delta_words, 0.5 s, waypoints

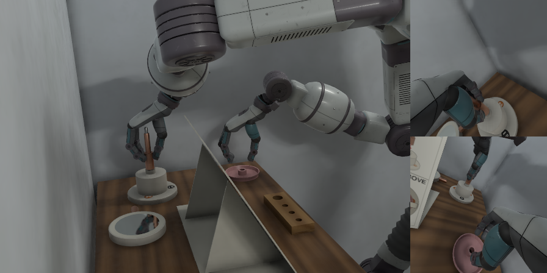R 86 482 1334, -1 100 0, -98 -1 20, 44, tips 21 26 153, 34 90 155, 9 90 154. L -191 420 1221, 0 100 -2, 100 0 -1, 16, tips 21 -39 153, 34 -77 154, 9 -74 154. Base. Camera 551, -2 29 96, 100 6 0

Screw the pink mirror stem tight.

R right 0 tipaway 0 open 1t500500500i500501500m500500500 L down 1 away 1 tipaway 1 cw 46 tipright 1 close 15t502484495i499508498m500507497 B500500500
